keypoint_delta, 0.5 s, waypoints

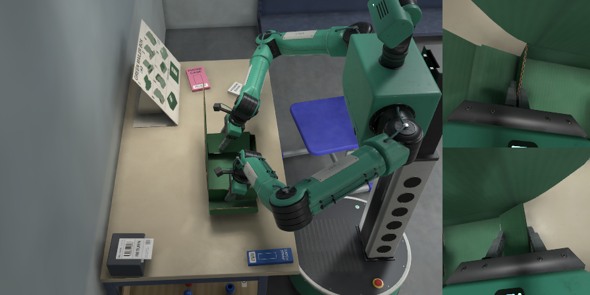R -36 1377 1299, -46 88 -4, -5 2 100, 50. L -13 1416 1056, -36 93 -2, -4 0 100, 2. Base. Camera 1441, -2 74 68, 100 3 0

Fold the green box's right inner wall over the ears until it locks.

R489527516501502513503500494 L497505499506501495505501504 B500500501
